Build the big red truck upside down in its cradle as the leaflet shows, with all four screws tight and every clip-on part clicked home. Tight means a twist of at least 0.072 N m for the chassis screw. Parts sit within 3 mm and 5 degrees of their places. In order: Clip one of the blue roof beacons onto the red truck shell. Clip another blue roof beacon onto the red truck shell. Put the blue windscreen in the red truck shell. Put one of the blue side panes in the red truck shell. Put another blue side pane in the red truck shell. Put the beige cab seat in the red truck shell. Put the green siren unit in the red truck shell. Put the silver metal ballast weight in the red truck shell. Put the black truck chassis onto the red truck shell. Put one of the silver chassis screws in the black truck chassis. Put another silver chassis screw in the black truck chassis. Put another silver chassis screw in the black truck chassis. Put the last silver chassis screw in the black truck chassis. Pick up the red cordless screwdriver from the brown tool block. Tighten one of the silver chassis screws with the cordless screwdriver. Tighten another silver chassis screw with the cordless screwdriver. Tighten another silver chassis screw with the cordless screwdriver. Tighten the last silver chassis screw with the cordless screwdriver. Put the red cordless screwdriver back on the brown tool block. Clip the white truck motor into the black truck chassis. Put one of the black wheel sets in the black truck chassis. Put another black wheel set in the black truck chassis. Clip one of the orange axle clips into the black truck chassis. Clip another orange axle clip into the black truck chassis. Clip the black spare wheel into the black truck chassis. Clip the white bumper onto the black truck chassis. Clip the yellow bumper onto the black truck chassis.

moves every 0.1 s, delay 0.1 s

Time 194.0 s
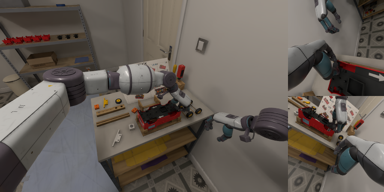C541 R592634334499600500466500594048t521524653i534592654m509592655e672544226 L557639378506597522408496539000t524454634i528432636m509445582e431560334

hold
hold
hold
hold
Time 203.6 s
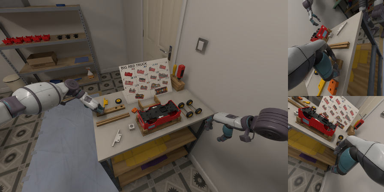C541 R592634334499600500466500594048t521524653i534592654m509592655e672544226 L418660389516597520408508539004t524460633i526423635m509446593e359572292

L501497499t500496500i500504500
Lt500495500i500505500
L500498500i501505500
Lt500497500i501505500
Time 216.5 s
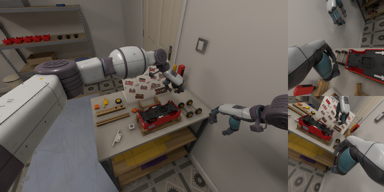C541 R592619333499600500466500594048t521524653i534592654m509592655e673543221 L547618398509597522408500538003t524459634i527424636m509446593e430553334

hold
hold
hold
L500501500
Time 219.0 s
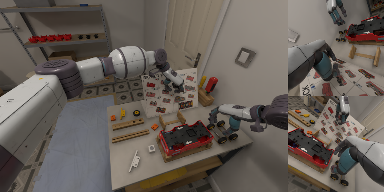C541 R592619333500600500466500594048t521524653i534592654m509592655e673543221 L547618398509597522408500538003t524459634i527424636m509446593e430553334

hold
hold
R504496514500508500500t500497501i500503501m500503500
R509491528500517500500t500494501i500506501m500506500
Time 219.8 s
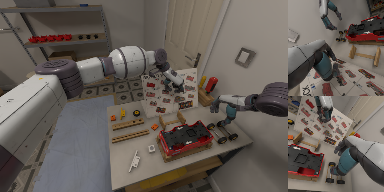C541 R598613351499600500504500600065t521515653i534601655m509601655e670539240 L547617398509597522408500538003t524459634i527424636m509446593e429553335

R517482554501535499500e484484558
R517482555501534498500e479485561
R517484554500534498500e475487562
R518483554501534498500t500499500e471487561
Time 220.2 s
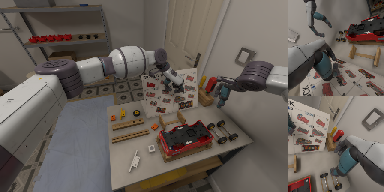C541 R605606374499600501551500586067t521514653i534602655m509602655e662533264 L547618398509597522408500538003t524459634i527424636m509446593e429553335

R518485554500534498500e467489561
R518485555500534498500e463491560
R518487554500534498500e459493559
R518488553501534498500e455495557
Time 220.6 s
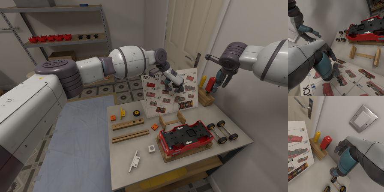C541 R613600396500600500586500552068t521514653i534602655m509602655e648529287 L547617398509597522408500538003t524459634i527424636m509446593e429553335

R516491549501531497500e452498555
R514494544500528497500e452501548
R511498534500522498500e459505538
R508499526501516499500e467505529
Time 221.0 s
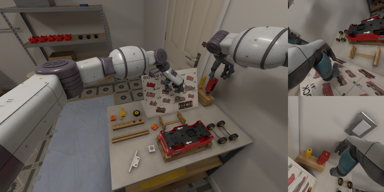C541 R619597416501600499599499511068t521514653i534602655m509602655e629530307 L547618398509597522408500538003t524459634i527424636m509446593e430553334

R507501517501511498500e475504521
R505503511501508498500e482504514
R503505507501505499500e488503510
R501505504500503500500e493503505
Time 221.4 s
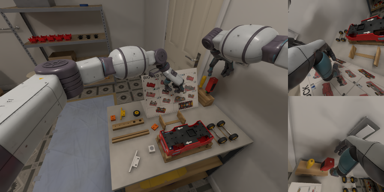C541 R621598423502600499600498496068t521514653i534602655m509602655e621532313 L547617398509597522408500538003t524459634i527424636m509446593e429553335

R501504502
R500503501
hold
hold
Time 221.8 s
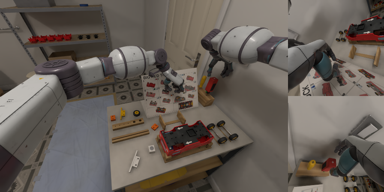C541 R622599424502600499600498494068t521514653i534602655m509602655e620532314 L547617398509597522408500538003t524459634i527424636m509446593e429553334

R501500500
hold
hold
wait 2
R498505501
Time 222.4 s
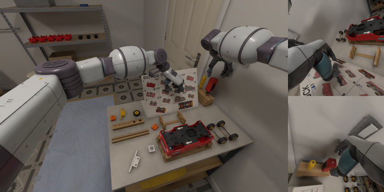C541 R622599424502600499600498494068t521514653i534602655m509602655e620532314 L547617398509597522408500538003t524459634i527424636m509446593e429553335

R498511501500501501500
R498518501
R500521501
R500522500
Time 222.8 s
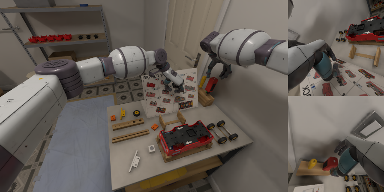C541 R621605424501600499600499493068t521514653i534602655m509602655e619536315 L547617398509597522408500538003t524459634i527424636m509446593e429553335

R500521500
R500521499
R500521500e499507499
R500519500e498506501
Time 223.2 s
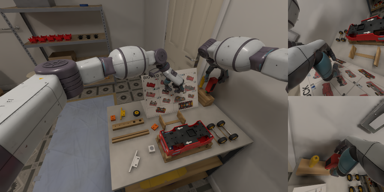C541 R621613424501600499600499493068t521514653i534602655m509602655e619540315 L547617398509597522408500538003t524459634i527424636m509446593e429553335

R500515500e498505501
R499512500
R499509500
R500505500
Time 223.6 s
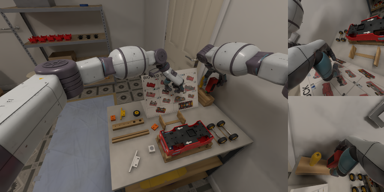C541 R621620424501600499600499493068t521514653i534602655m509602655e618543316 L547618398509597522408500538003t524459634i527424636m509446593e429553335

R500502500
hold
hold
hold
hold
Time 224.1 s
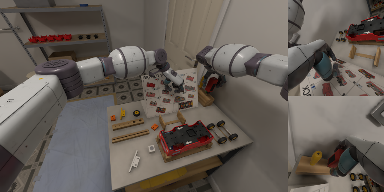C541 R621621424501600499600499493068t521514653i534602655m509602655e618543316 L547618398509597522408500538003t524459634i527424636m509446593e429553335

R500500501
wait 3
Rt500504500i500497500m500496500
Rt500506500i500495500m500495500
Ri500495500m500495500
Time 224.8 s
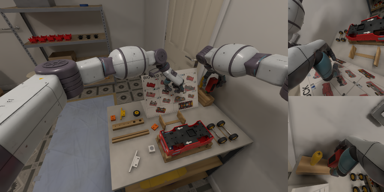C541 R621621424501600499600499493065t521515653i534601655m509600655e617543316 L547618398509597522408500538003t524459634i527424636m509446593e429553335

Rt500504500i500495500m500495500
Rt500504500i500495500m500495500
Ri500495500m500495500
Rt500504500i500495500m500495500
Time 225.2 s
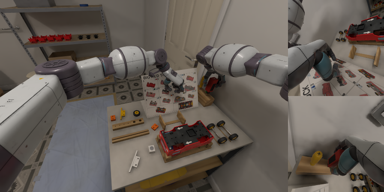C541 R621621424501600499600499493053t521521653i534594655m509594655e617543316 L547618398509597522408500538003t524459634i527424636m509446593e429553335

Rt500504500i500495500m500495500
Rt500504500i500494500m501500500
Rt500499500i500494500m500501500
Ri500494500
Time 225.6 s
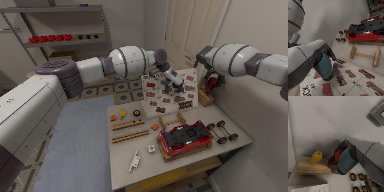C541 R621621424501600499600499493046t521524653i534588655m509592655e617543316 L547618398509597522408500538003t524459634i527424636m509446593e429553335

Ri500494500
Ri500494500
Rt500501500i500499500m500499500
Rt501514498i499494498m500493498
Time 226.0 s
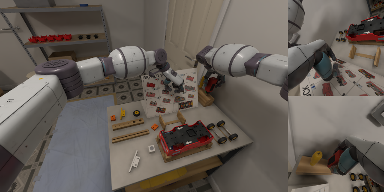C541 R621621424501600499600499493045t521522653i534582655m509592655e617543316 L547618398509597522408500538003t524459634i527424636m509446593e429553335

Rt502527495i498489496m500487496
Rt503535491i498484495m500484495
Rt503533491i498484495
Rt503534491i498482495m499483495
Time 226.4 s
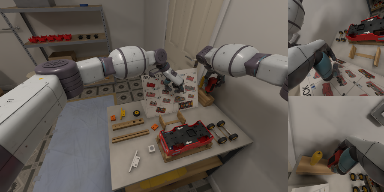C541 R621621424501600499600499494039t522526653i533581654m509589654e617543316 L547618398509597522408500538003t524459634i527424636m509446593e429553335

hold
hold
hold
R500491500 L488501490499498500500
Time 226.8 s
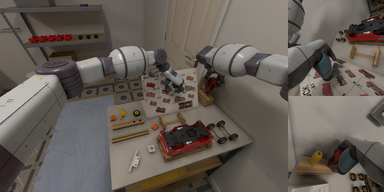C541 R621621424501600499600499493039t522526653i534581655m509589654e617543316 L547618398509597522408500538003t524459634i527424636m509446593e429553335

R500481500 L475502480498496501500
R500469500 L461502470497494501500e449493489
R499462499 L454502462496492501500e442491485
R500460499 L449505459496491501500e439492481
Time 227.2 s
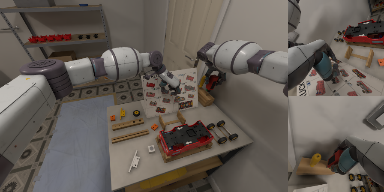C541 R621612424501600499600499494039t522526653i534581655m509589655e618538315 L535618389506598520405499532003t524459634i527424636m509446593e410550330

R499462498500499500500 L450506459495492501500e442494478
R495465494500498500500 L451506460495492500500e444494475
R487469488500497500500 L451507461495492500500e446494472
R473475477500495500500 L450508460495492501500e449496470
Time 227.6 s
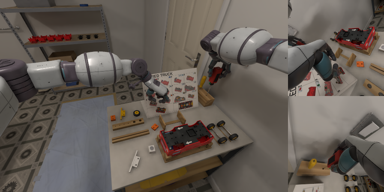C541 R620597423502600500600498495039t522526653i534581655m509589655e622531312 L515621372503599515402500519003t524459634i527424636m509446593e387547320

R461478467500492500500 L450508460494492501500e451497468
R454483459499491500500e521487481 L450508459495492501500e452498465
R451486457499491501500e518489483 L450509460495492500500e453499461
R450489457499490501500t501534490e514491486 L451510461495492500500e455500458
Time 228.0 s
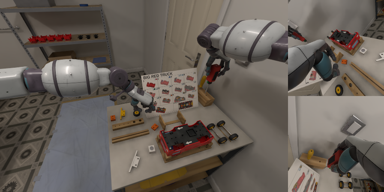C541 R604589408502600501600498507039t522526653i534581655m509589655e631525305 L494624355501600510400500508003t524459634i527424636m509446593e366546305

R450491457499490501500e509485489 L451513462495492500500e458501456
R450492457498490500500e504479492 L451515462495492500500
R449492456498490500500e497469495 L453516463495492500500
R448494456498489500500e492463497 L462521469495493501500
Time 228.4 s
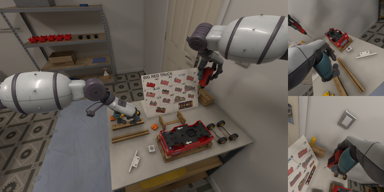C541 R583586390503600501598497521038t522526653i534581655m509589655e633517301 L473629338501600504400501495003t524459634i527424636m509446593e348547284

R449493456499490501500e490467499 L474520480497496501500
R450498456498490501500e490483503 L487516489498498500500
R451497458498490501500e486479504 Le497501495
R450498457498490501500e480475507
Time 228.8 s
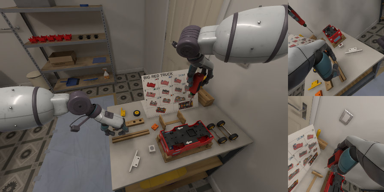C541 R563584372503600502593497536038t521526653i534581655m509589655e629507301 L464636331501600500401501489003t524459634i527424636m509446593e344549277

R449499456499490500500e479478509
R448500455499489500500e475485513
R448503456499489500500e470481514
R453503461499491501500e466477513
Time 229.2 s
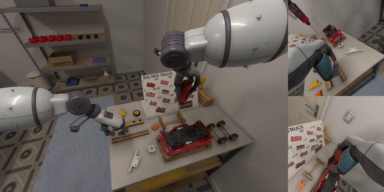C541 R542585353503600502587496549038t521526653i534581655m509589655e619498306 L464636331501600500401500490003t524459634i527424636m509446593e344548278

R461507466498493501500e469485513
R470508475499494500500e477492512
R479510482499495500500e482500511
R487510490e490502508
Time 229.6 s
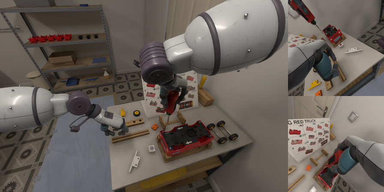C541 R527588340503600502581496558038t521526653i534581655m509589655e608494311 L464636331500600500401500490003t524459634i527424636m509446593e344548278

R494511494499499501500
R498509498
R499507499
R500504500
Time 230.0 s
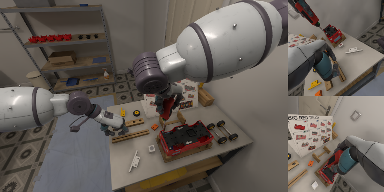C541 R525592338503600501580497559038t522526653i534581655m509589655e606496313 L464636331500600500401500490003t524459634i527424636m509446593e344548277

R500503500
hold
hold
hold
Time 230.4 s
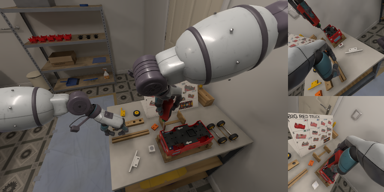C541 R525593338502600501580497559038t521526653i534581655m509589655e606497313 L464636331500600500401500490003t524459634i527424636m509446593e344548277

hold
hold
L500501500
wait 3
R500500499
R501501499499500501500
R502502498499500502500
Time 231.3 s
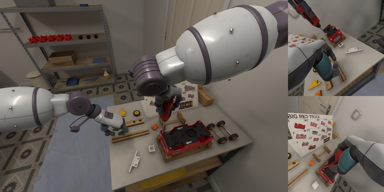C541 R525593338502600501580497559038t521526653i534581655m509589655e606497313 L464636331500600500401500490003t524459634i527424636m509446593e344549278

R503501498499500502500
R502502499499500502500
R501502500
R500502500
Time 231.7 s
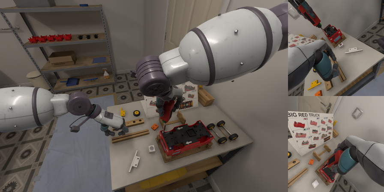C541 R525595337499600500580501559038t521526653i534581655m509589655e609498313 L464636331500600500401500490003t524459634i527424636m509446593e344549278

R500502500t500534490
R500503499
R500503499
R500502500
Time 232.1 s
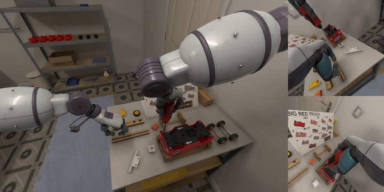C541 R526596337499600499580501559038t520526653i534581655m509589655e609499313 L464636331500600500401500490003t524459634i527424636m509446593e344549278

R500502500
R500499500
hold
R500499500
hold
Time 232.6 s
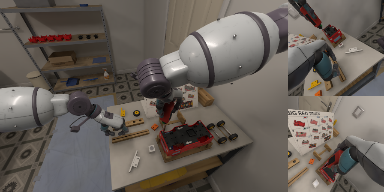C541 R526596337499600500580501559038t520526653i534581655m509589655e609500313 L464636331500600500401500490003t524459634i527424636m509446593e344549278

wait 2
R500500500
R500502500
R500504500500501500500
R500505500
hold
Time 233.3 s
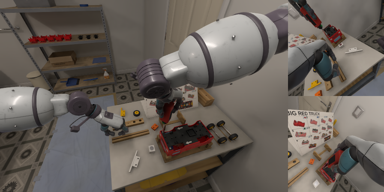C541 R525597337499600500581501559038t520526653i534581655m509589655e608500314 L464636331500600500401500490003t524459634i527424636m509446593e344549278

R500504500
R500504500500501500500
hold
hold
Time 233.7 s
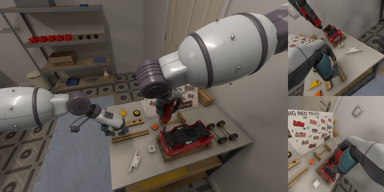C541 R525597337499600500581500558038t520526653i534581655m509589655e608500314 L464636331500600500401500490003t524459634i527424636m509446593e344549278

R501504500499501500500t503534490
hold
R500504500500501500500
R500504500500501500500
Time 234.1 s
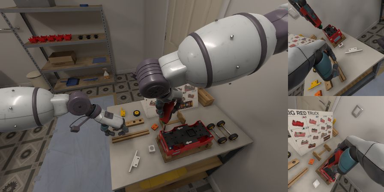C541 R526597337499600500582501557038t520526653i534581655m509589655e608500314 L464636331500600500401500490003t524459634i527424636m509446593e344549278

hold
hold
R500504500500501500500
hold
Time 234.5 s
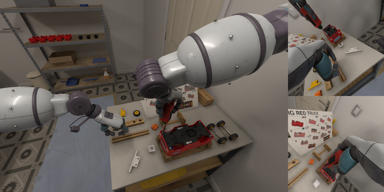C541 R526597337499600500583500556038t521526653i534581655m509589655e608500314 L464636331500600500401500490003t524459634i527424636m509446593e344549278

hold
R500504500499501500500
hold
R500504500500501500500
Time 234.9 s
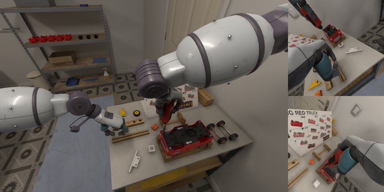C541 R525597337499600500583501555038t521526653i534581655m509589655e607500314 L464636331500600500401500490003t524459634i527424636m509446593e344549278

R501504500500501500500
hold
R500505500
R500505500500501500500
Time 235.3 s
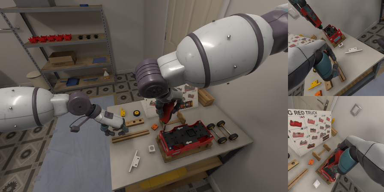C541 R526597337499600500584500554038t521526653i534581655m509589655e607501314 L464636331500600500401500490003t524459634i527424636m509446593e344549278

hold
R500504500499501500500
R500504499499501500500
hold
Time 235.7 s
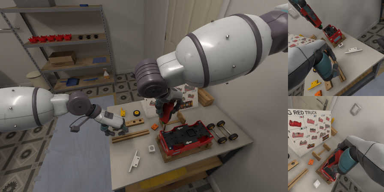C541 R525597337499600500585500553038t521526653i534581655m509589655e607501315 L464636331500600500401500490003t524459634i527424636m509446593e344549278

hold
R501504500
hold
hold
